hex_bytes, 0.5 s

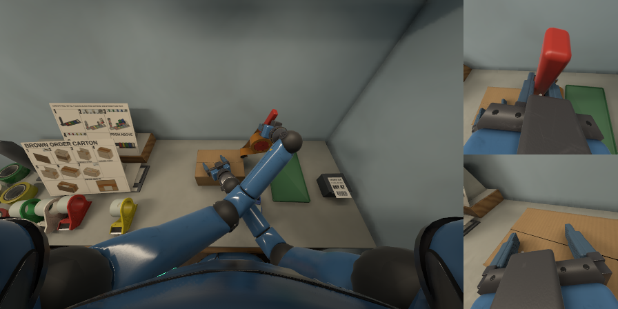R -102 693 490, -46 33 82, 87 0 49, 94. L 148 482 531, -18 50 85, 95 31 3, 26. Base. Head 0 52. Camera 814, 0 79 62, 100 0 0

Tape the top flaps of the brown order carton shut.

800800800800800800000528BF392F90682F94AFFF800800800800800
